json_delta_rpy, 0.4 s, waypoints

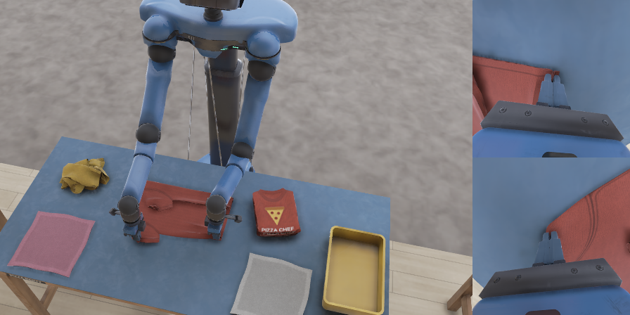R 713 -161 21, 2 0 -100, -100 -1 -2, 3. L 626 157 16, 2 0 -100, 100 0 2, 4. Base. Camera 1566 435 1691, -63 -14 -77, -23 97 1

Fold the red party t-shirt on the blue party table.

{"right": {"position": {"x": -22.7, "y": -0.2, "z": 38.5}, "rotation": {"roll": 0.0, "pitch": -4.8, "yaw": -0.4}, "grip": 0.02}, "left": {"position": {"x": -8.8, "y": 0.2, "z": 18.1}, "rotation": {"roll": 0.0, "pitch": -4.3, "yaw": 0.0}, "grip": 0.03}}
